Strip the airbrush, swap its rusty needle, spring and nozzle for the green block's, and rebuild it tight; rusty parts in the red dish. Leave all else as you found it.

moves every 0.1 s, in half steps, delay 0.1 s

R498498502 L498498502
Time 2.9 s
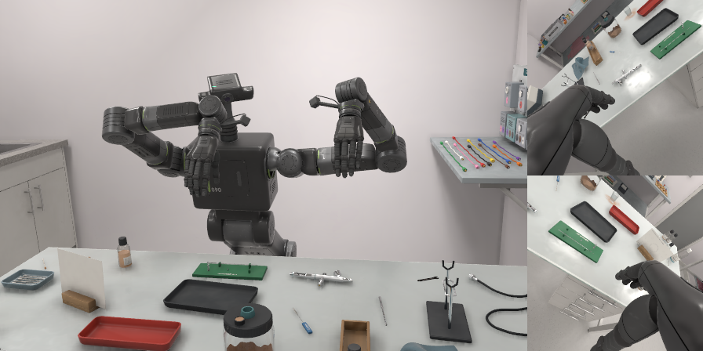C514 R457587569500600500476500403096t515488623i521606624m504606625r487607622l472604602e386548611 L549577567500600500524500597096t515512623i521394624m504394625r487393622l472396602e596582629

Lm500502500
Li498500500m500519499r500511501l500502501
R499498504 Li496500500m500544485r500542494l502524507
L499496504i495500500m501555462r502563467l506554496
Lm502541456r503551448l507561468
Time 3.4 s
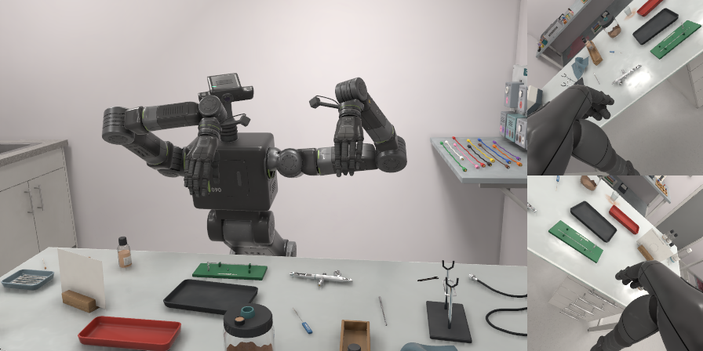C514 R457587569500600500476500403096t515488623i521606624m504606625r487607622l472604602e386548611 L549577567500600500524500597086t515512623i518395624m504427618r487422620l473410608e596582629

Li498500500m502518469l505539455
Lm501504487l501511465
L498498502m500501493l500499483
Lr500500495
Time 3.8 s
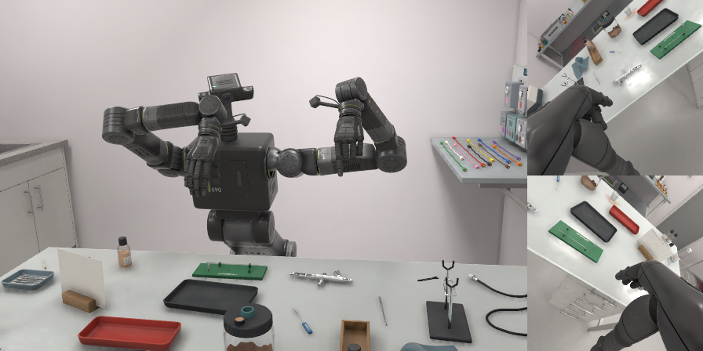C514 R457587570500600500476500403096t515488623i521606624m504606625r487607622l472604602e386548611 L549577567500600500524500597072t515512623i516395624m506456579r490460571l478461564e596582629

Rm500498500 Ll501500497
Ri498500500m500481499r500489501l500498501
Ri496500500m500456485r500458494l502476507
Ri495500500m502445462r502437467l506446496
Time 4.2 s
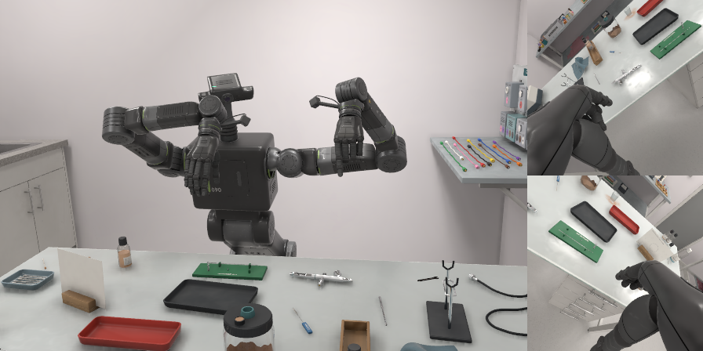C514 R457587570500600500476500403096t515488623i520606624m504594625r487600622l472602603e386548611 L549577567500600500524500597072t515512623i516395624m506457575r490460567l479461560e596582629

Rm502459456r503449447l507439468
Ri498500500m502482469r502476456l505461455
Rr501496479l501489465
Rm500499493l500501483
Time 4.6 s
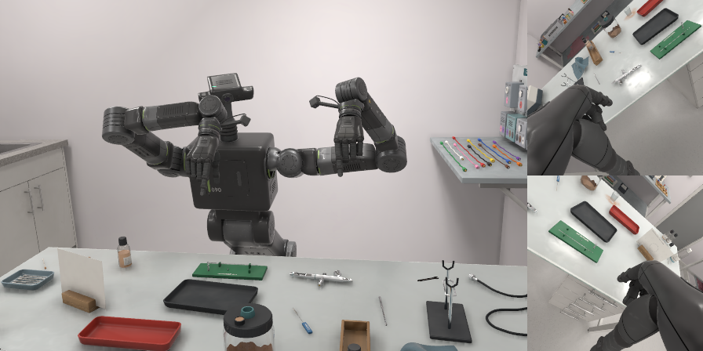C514 R457587570500600500476500403071t515488623i516604624m506544580r490539572l479538570e386548611 L549577567500600500524500597072t515512623i516395624m506457575r490460567l479461560e596582629

Rr500500498
R498494502r500501496l501500497 L497492504
R499484504e504488503 L499484506e501488506
R499470506498500500500r500500498e505476507 L499470506498500500500e503472513
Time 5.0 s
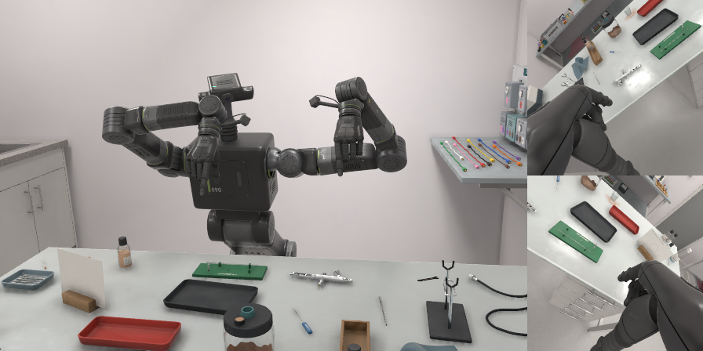C514 R457587569500600500476500403072t515488623i516605624m506544575r490540568l479539560e386548611 L549577567500600500524500597072t515512623i516395624m506457575r490460567l479461560e596581629

R499458506r500500499e506464511 L499458506e504454519
R499452506e506460511 L499452506e503442523
R499444504e507454514 L499442504e503428527
R500450502e507454514 L500448502e503434523
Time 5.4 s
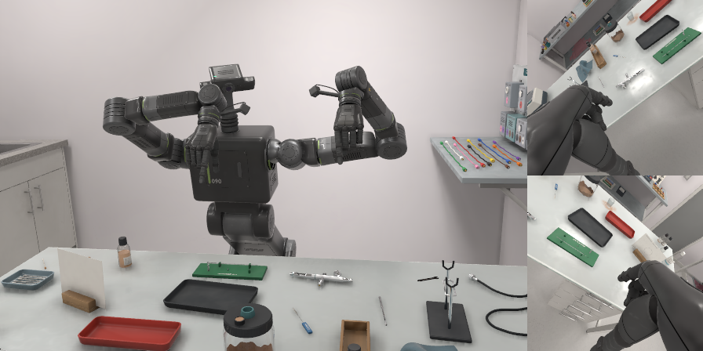C514 R457578570500600499476499403072t515488623i516605624m506544575r490540566l479539560e386542613 L549568568500600499524501597072t515512623i516395624m506457575r490460567l479461560e597572633

R498452502e505454513 L498452502e502440521
R498460502e506460509 L498460500e503448517
R498458502e506460509 L498458500e503446517
R498460500e504458509 L498458500e503448517
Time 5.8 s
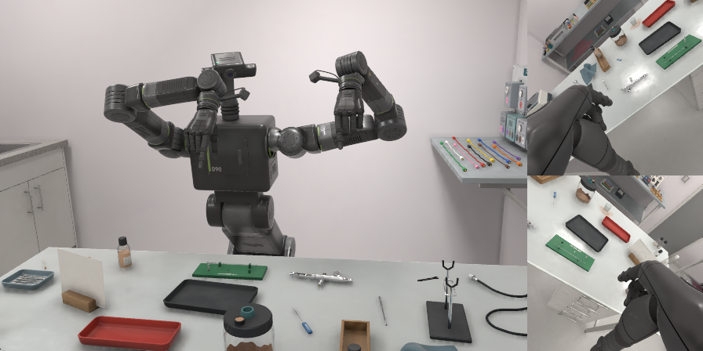C514 R458568570500600500476500403072t515488623i516605624m506544575r490540566l479539560e387532616 L549558568500600500524500597072t515512623i516394624m506457575r490460567l479461560e597558638

R496458499e504458509 L496456501e503446517
R496456501e504456509 L496454501e501444516
R498458502e505458507 L498458502e501446515
R498456500e507456508 L498456500e501444515
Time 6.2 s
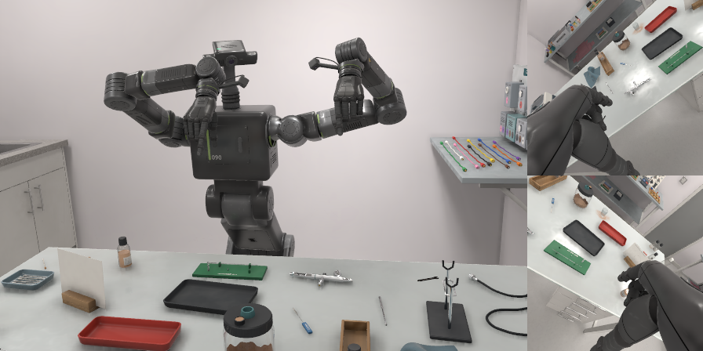C514 R457559570500600500476500403072t515488623i516605624m506544575r490540566l479539560e388523618 L549549568500600499524501597072t515512623i516394624m506457575r490460567l479461560e597545641

R498456500e507456508 L498454500e499444512
R498460500e505460505 L498456500e500448510
R496460499e505460503 L496458499e500450508
R496458499e505458503 L497458497e500450508
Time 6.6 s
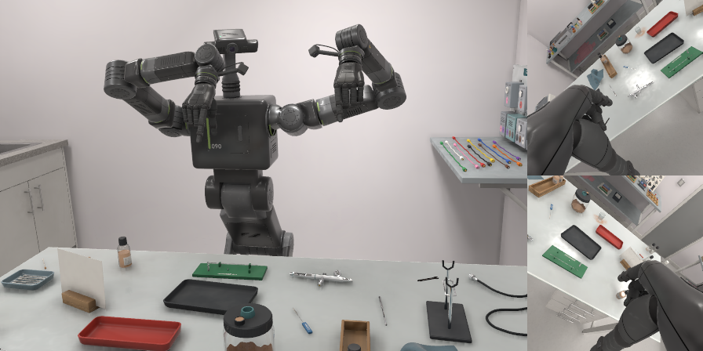C514 R457551570500600500476500403072t515488623i516605624m506544575r490540566l479539560e388515620 L549541568500600500524500597072t515512623i516394624m506457575r490460567l479461560e597533644

R498456500e505456505 L498456500e500448508
R498460502e505460503 L498458500e501452506
R498460500e504460501 L496458499e499454504
R496466499e502464498 L496466499e502460502
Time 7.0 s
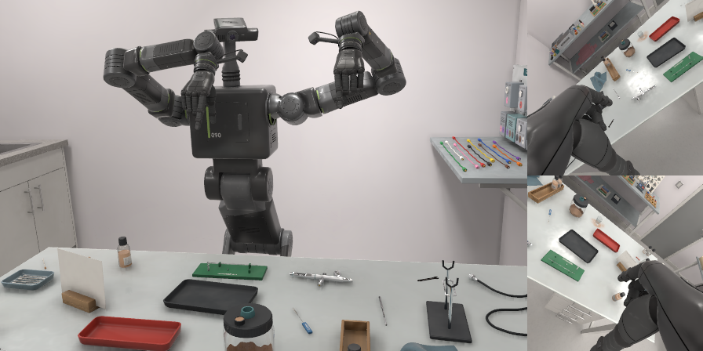C514 R457542570500600500476500403072t515488623i516605624m506544575r490540566l479539560e388506621 L549532568500600500524500597072t515512623i516394624m506457575r490460567l479461560e597521646

R496476499e502470498 L496476499500500500500e503470503
R498488502 L498486500
hold
R498498502
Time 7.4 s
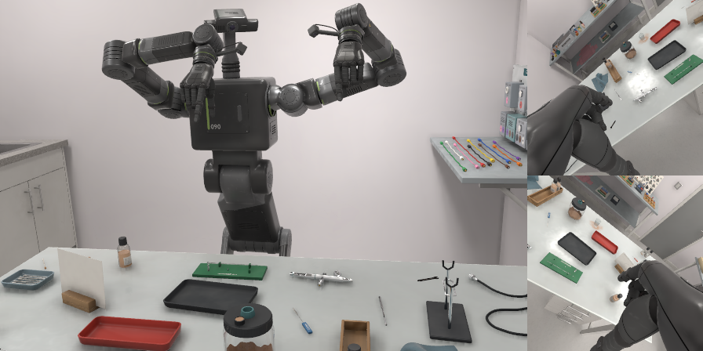C514 R457538569500600500476500403072t515488623i516605624m506544575r490540566l479539560e388500621 L549528567500600500524500597072t515512623i516394624m506457575r490460567l479461560e597515646

hold
L497496503
hold
E499503
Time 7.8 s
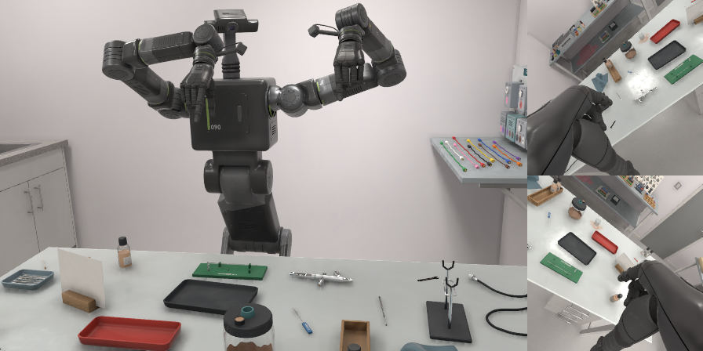C514 R457538570500600500476500403072t515488623i516605624m506544575r490540566l479539560e388500621 L549528567500600500524500597072t515512623i516394624m506457575r490460567l479461560e597515646

E494518
E487537
E484547
E487537
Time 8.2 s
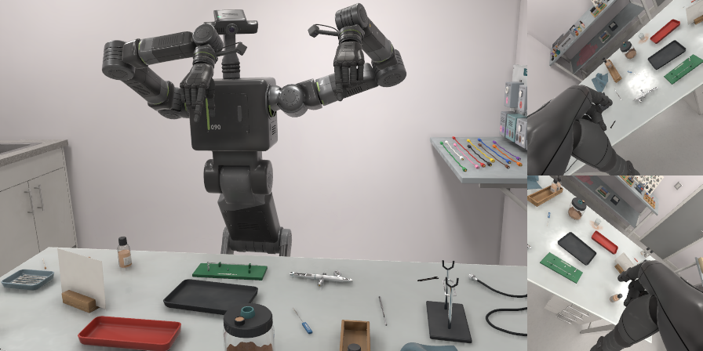C514 R457538569500600500476500403072t515488623i516605624m506544575r490540566l479539560e388500621 L549528567500600500524500597072t515512623i516394624m506457575r490460567l479461560e597515647

hold
hold
hold
hold
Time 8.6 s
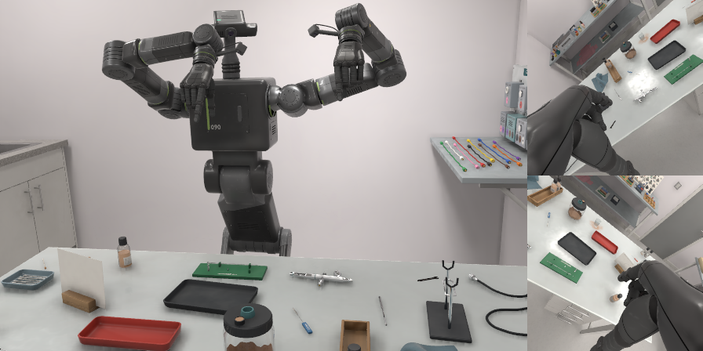C514 R457538570500600500476500403072t515488623i516605624m506544575r490540566l479539560e388500621 L549528567500600500524500597072t515512623i516394624m506457575r490460567l479461560e597515647

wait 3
R500500502502500498500
R505502505505500495500
R513508510508500487500
R520512515511500479500e492510497
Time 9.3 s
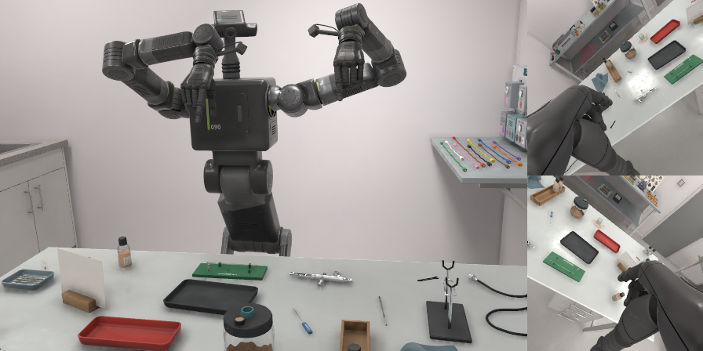C514 R458539570503600502476502403072t515488623i516605624m506544575r490540566l479539560e388501621 L549528567500600500524500597072t515512623i516394624m506457575r490460567l479461560e597515647

R527516520514502470500e490512497
R537516525520502462500e487520494
R546514533525504455500e485526492
R551508538529506450500e483528493
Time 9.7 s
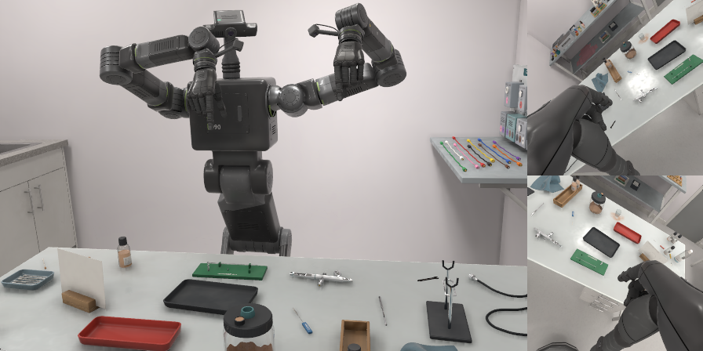C514 R466542575525596513478519404072t515488623i516605624m506544575r490540566l479539560e386504620 L549528567500600500524500597072t515512623i516394624m506457575r490460567l479461560e597515647

R557500542537510443500e481532493
R560488547544512436500e477540493
R560472549550516430500e475542494
R554456546559520428500e472546496
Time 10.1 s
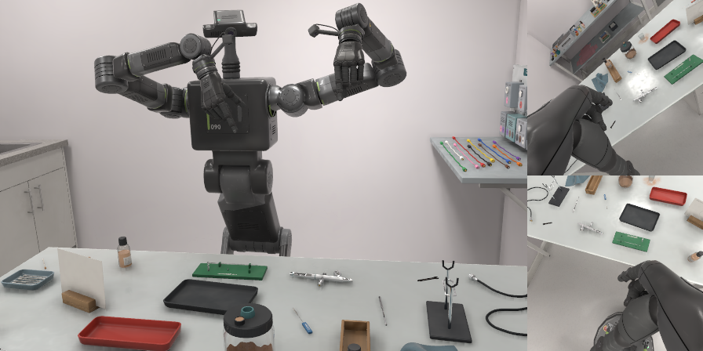C514 R480541584563570533486552416072t515488623i516605624m506544575r490540566l479539560e381511618 L549528567500600500524500597072t515512623i516394624m506457575r490460567l479461560e597515647

R547438541567524425500e472552496
R534420529576528424500e472554498
R520408515584530423500e472558500
R500396498592532420500e467560505
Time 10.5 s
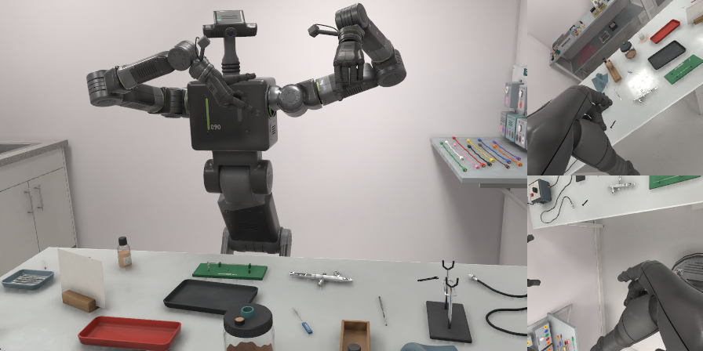C514 R491525592592509538512587453072t515488623i516605624m506544575r490540566l479539560e376520618 L549528567500600500524500597072t515512623i516394624m506457575r490460567l479461560e597515647

R479392477600532421500e464564509
R454398453610530421500e466568509
R435410434616528422500e470566514
R417432417620524424500e467564519
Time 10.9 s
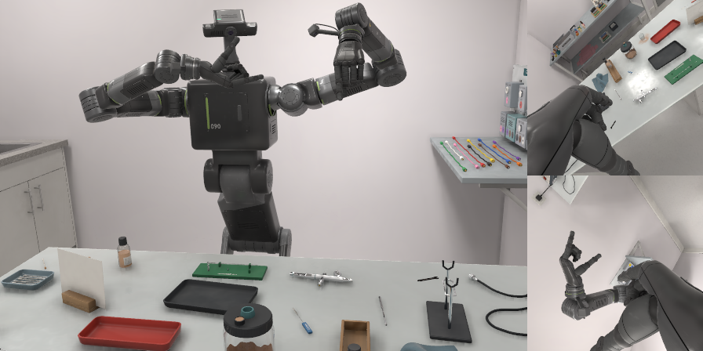C514 R485501584582443497557581511072t515488623i516605624m506544575r490540566l479539560e369532620 L549528567500600500524500597072t515512623i516394624m506457575r490460567l479461560e597515646

R411450416617520430500
R414474421617514434500
R421492432614510438500
R421506442611510441500
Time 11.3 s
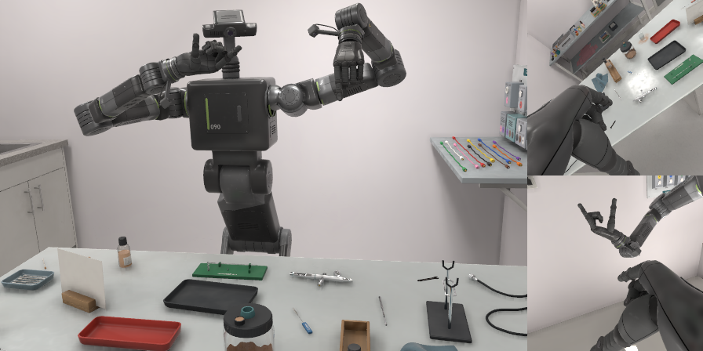C514 R467493564546441434587517546072t515488623i516606624m506544575r490540566l479539560e362543624 L549528567500600500524500597072t515512623i516394624m506457575r490460567l479461560e597515646

R406518448607516447500
R384530451600524450500e456502540
R363546458594532453500e453510548
R353562471587536456500
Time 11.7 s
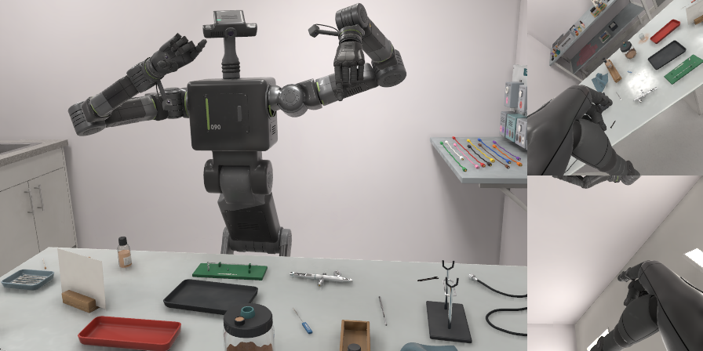C514 R445500552521493402586453522072t515488623i516606624m506544575r490540566l479539560e355544631 L549528567500600500524500597072t515512623i516394624m506457575r490460567l479461560e597515646

R352566491581538459500
R357574510578540463500e452502566
R373576528574538466500e461502561
R387578544571536468500e465504560
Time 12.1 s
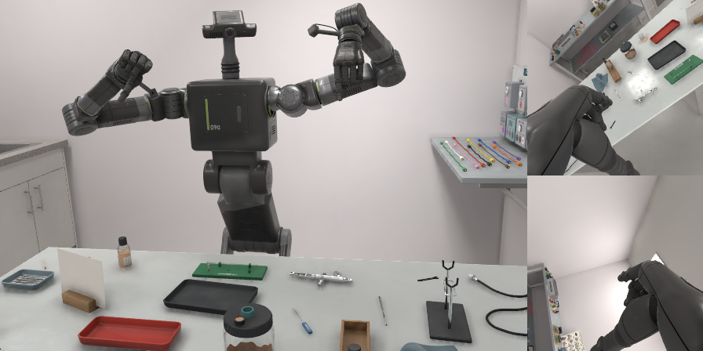C514 R415516551501546411567434466072t515488623i516606624m506544575r490540566l479539560e344545644 L549528567500600500524500597072t515512623i516394624m506457575r490460567l479461560e597515646

R398576560567534471500e467498562
R411570570562532477500e471496559
R424562576557530480500e474496557
R436558580553526481500e480494552
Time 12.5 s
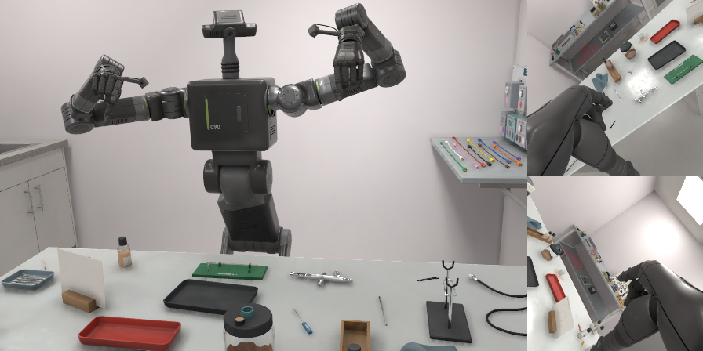C514 R394533565496581442542449425072t515488623i516606624m506544575r490540566l479539560e337545656 L549528567500600500524500597072t515512623i516394624m506457575r490460567l479461560e597515646

R446550581549524485500e483492550
R455542576544522488500e486492544
R461534571538520491500e491494535
R471528564531516492500
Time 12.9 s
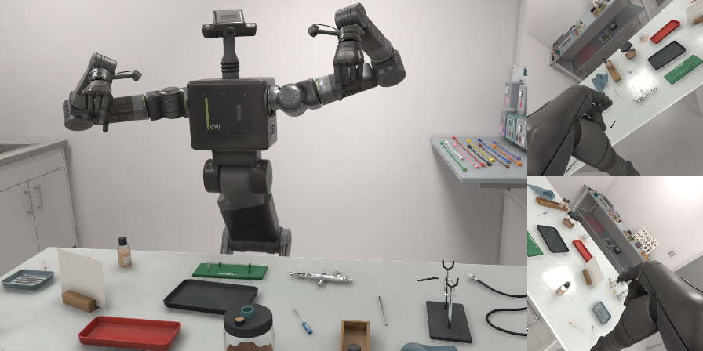C514 R384544582498596472523473406072t515488623i516606624m506544575r490540566l479539560e333544667 L549528568500600500524500597072t515512623i516394624m506457575r490460567l479461560e597515646

R476522557527514494500
R482514544523510495500
R485510534518508499500
R491506523512506500500
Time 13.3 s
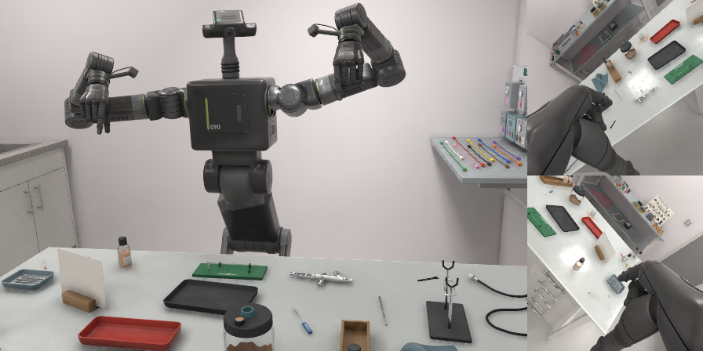C514 R379549594501599490513490401072t515488623i516606624m506544575r490540566l479539560e332543674 L549528568500600500524500597072t515512623i516394624m506457575r490460567l479461560e597515646

R496504512
hold
hold
R498498498
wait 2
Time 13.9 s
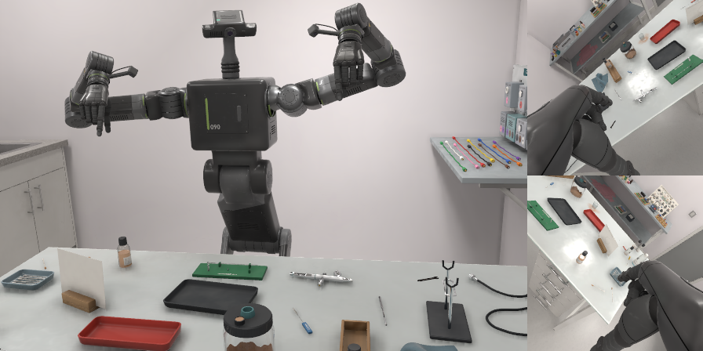C514 R379550597500600494511494401072t515488623i516606624m506544575r490540566l479539560e331543675 L549528568500600500524500597072t515512623i516394624m506457575r490460567l479461560e597515646

hold
B501501500
B505505502
B512511505
B519518507
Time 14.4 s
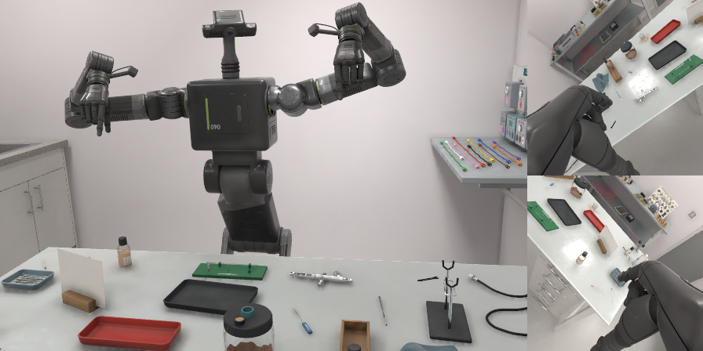C514 R379549596501600493511493401072t515488623i516606624m506544575r490540566l479539560e332543674 L549527567500600499524501597072t515512623i516394624m506457575r490460567l479461560e598515646

R506500489502500500500 B525525509
B531531512
B537536514
B541540516
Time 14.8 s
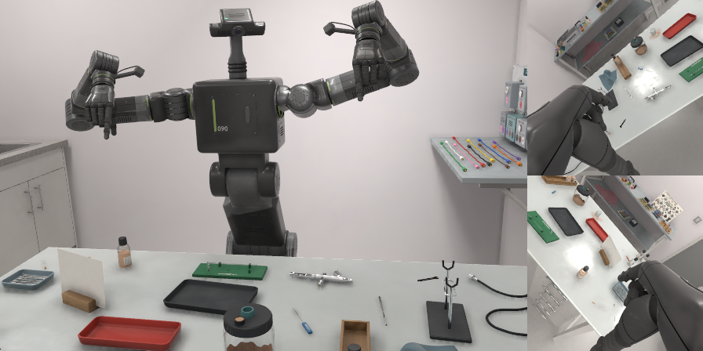C514 R391550578501600494515494401072t515488623i516606624m506544575r490540566l479539560e340543658 L561528555500600500521500598072t515512623i516394624m506457575r490460567l479461560e606515637

B544544517
B547547518
B549548519
B550549520
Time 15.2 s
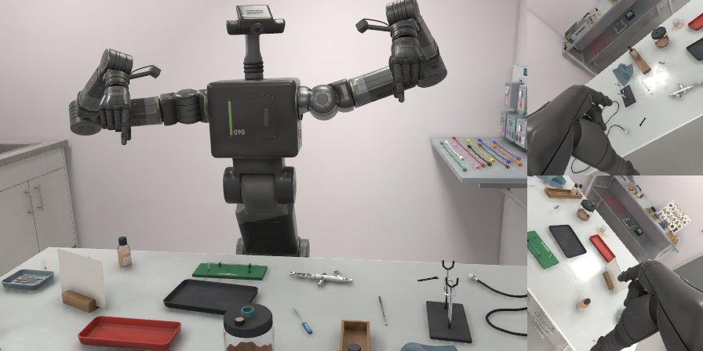C514 R410549552501600494520494402072t515488623i516606624m506544575r490540566l479539560e354543630 L581528537500600499516501599072t515512623i516394624m506457575r490460567l479461560e622515622

B550550519
B549549519
B547547518
B545544517
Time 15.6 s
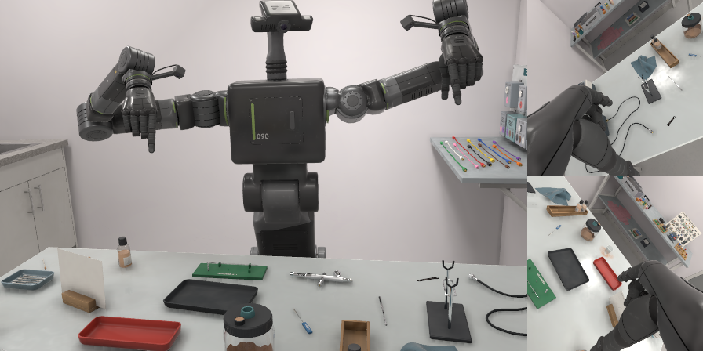C514 R433550523501600494525494403072t515488623i516606624m506544575r490540566l479539560e373543598 L606528518500600500510500600072t515512623i516394624m506457575r490460567l479461560e640515605

B540539515
B535534514
B530529512
B524524509
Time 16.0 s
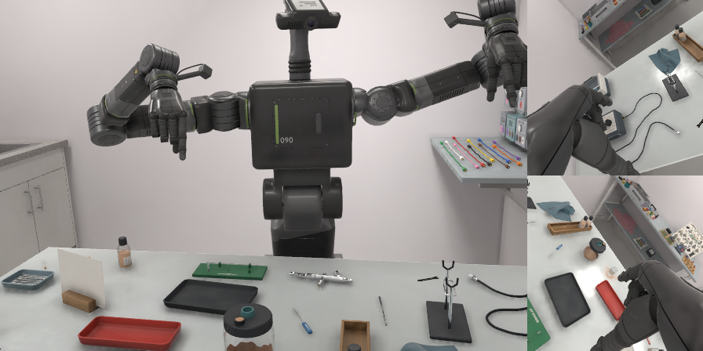C514 R453550501501600494529494405072t515488623i516606624m506544575r490540566l479539560e389543573 L625529504500600500505500600072t515512623i516394624m506457575r490460567l479461560e656515593

B517517506
B511511504
hold
hold
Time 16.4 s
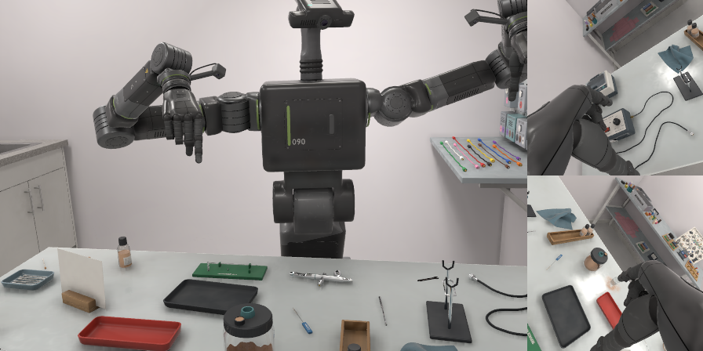C514 R461549493501600494531494405072t515488623i516606624m506544575r490540566l479539560e397542562 L633528499500600500504500600072t515512623i516394624m506457575r490460567l479461560e664515587

hold
hold
hold
hold
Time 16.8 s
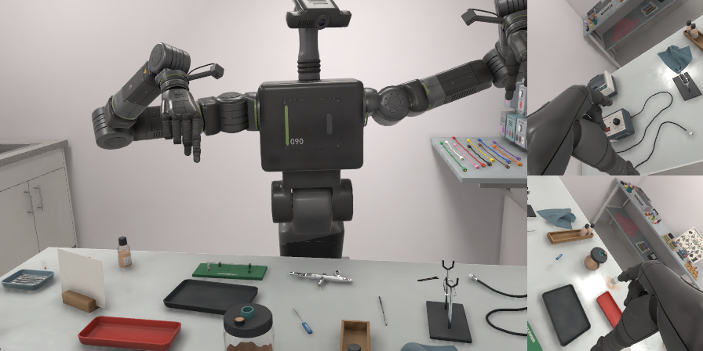C514 R459549494502600494531494405072t515488623i516606624m506544575r490540566l479539560e398543561 L632528500500600499504501600072t515512623i516394624m506457575r490460567l479461560e664515587

R501500496
hold
hold
hold
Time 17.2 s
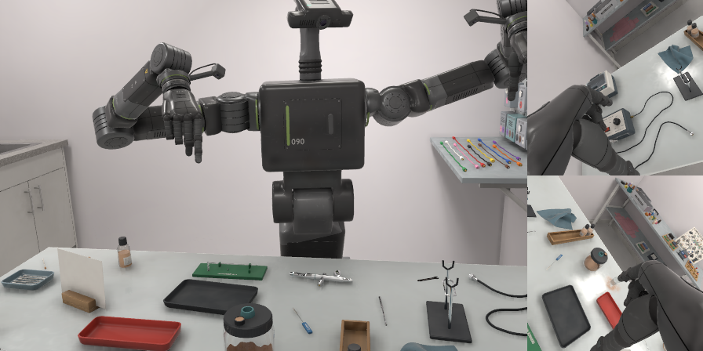C514 R460550494502600494531494405072t515488623i516606624m506544575r490540566l479539560e398543561 L632528500500600500504500600072t515512623i516394624m506457575r490460567l479461560e664515587

E490504
E466513
E432525
E400536
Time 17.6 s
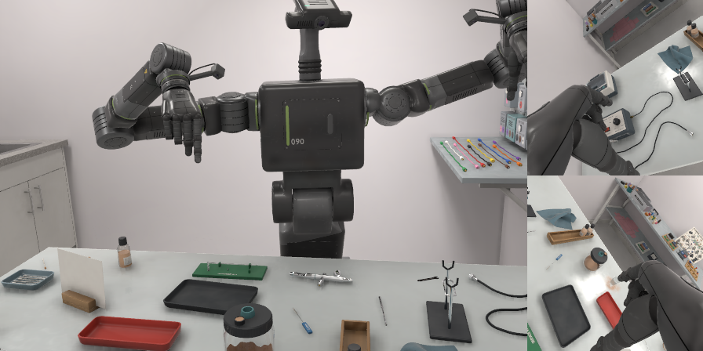C514 R460550494502600494531494405072t515488623i516606624m506544575r490540566l479539560e398543561 L632528500500600500504500600072t515512623i516394624m506457575r490460567l479461560e664515587

E380543
E376545
E391540
E423528
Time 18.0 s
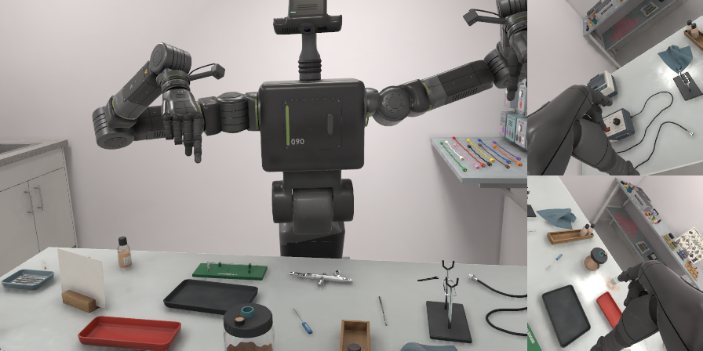C514 R460550494502600494531494405072t515488623i516606624m506544575r490540566l479539560e398543561 L632528500500600500504500600072t515512623i516394624m506457575r490460567l479461560e664515587

hold
hold
hold
hold
